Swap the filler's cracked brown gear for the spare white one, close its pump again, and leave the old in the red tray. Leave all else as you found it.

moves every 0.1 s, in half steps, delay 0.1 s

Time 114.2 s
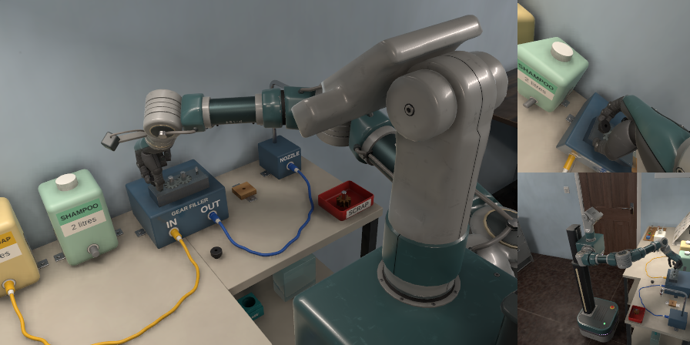C532 R434634458500600500445500583033t515525624i525573626m507574626r490540566l478540559e533587432

R459500505m500499500
R444500472
R468498454t502501500
R506498458t505505500
R544498492
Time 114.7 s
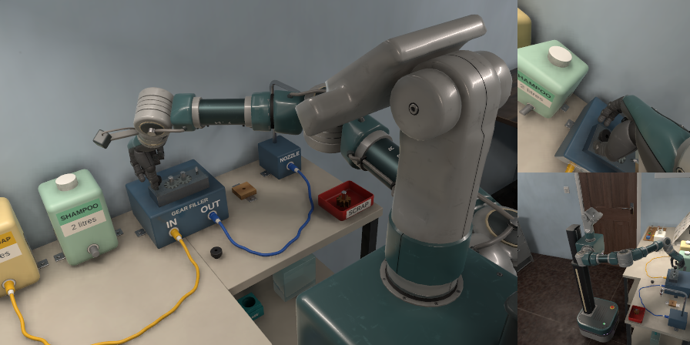C532 R428634458501600500445501583030t514523625i523568625m507569625r490540566l478539560e526588428

R555498524
R532502541m498494498
R497502537m499494499
R461500504m500499500
R446498470
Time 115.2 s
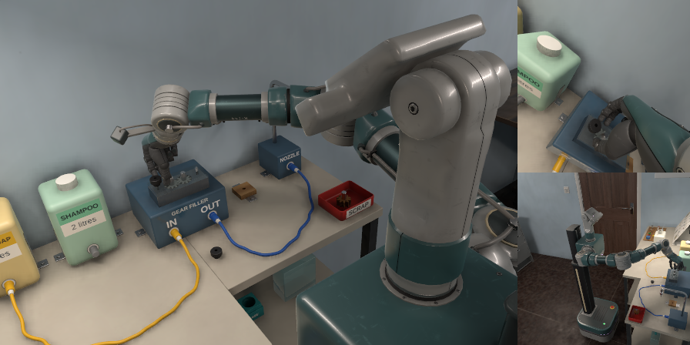C532 R435634463500600500445500584029t515525625i524569625m506569625r490540566l478539560e532588432

R468498454m500501500
R505498459
R543498491
R557498523
R532502541m499493498
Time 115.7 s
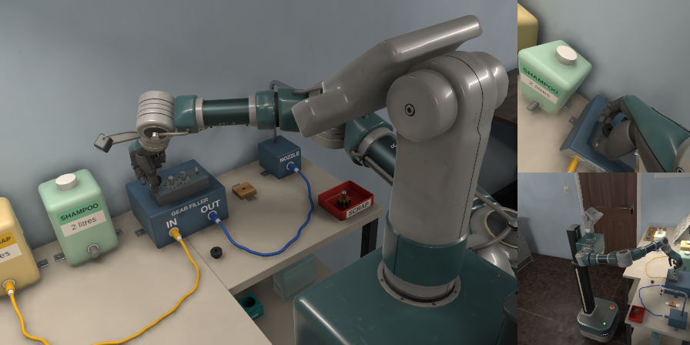C532 R431634456500600500445500583032t515525625i523568625m507575627r490540566l478539560e530587430

R497500537
R459500505m500499500
R444500472
R468500454
R506498458
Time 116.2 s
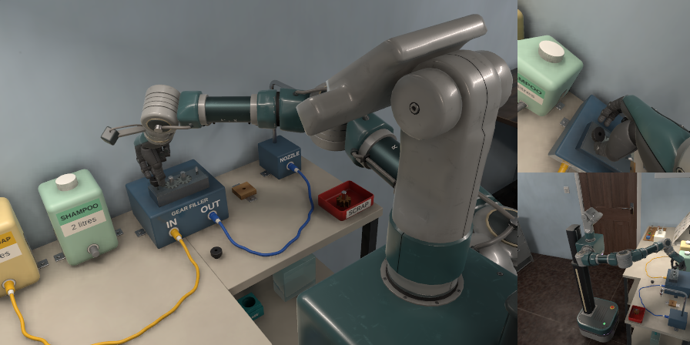C532 R430634461501600499445501584034t511520625i523568625m506569625r490540566l478539560e526588429

R544498492
R555498524
R532500541
R497500537m499495498
R461500504m500499500
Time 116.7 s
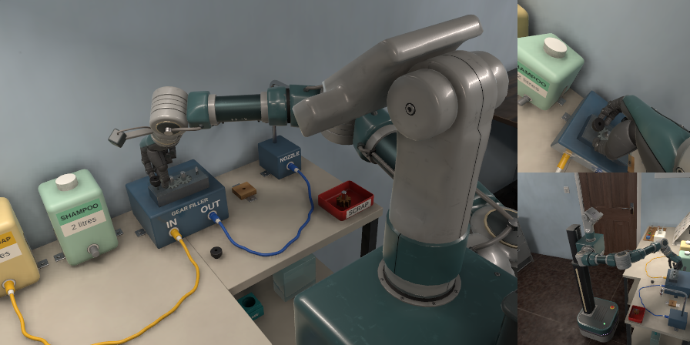C532 R436634461500600500445500584031t515525625i524571626m506570626r490540566l478539560e533587432

R445500469
R467498452
R505500459
R544498492
R557498523
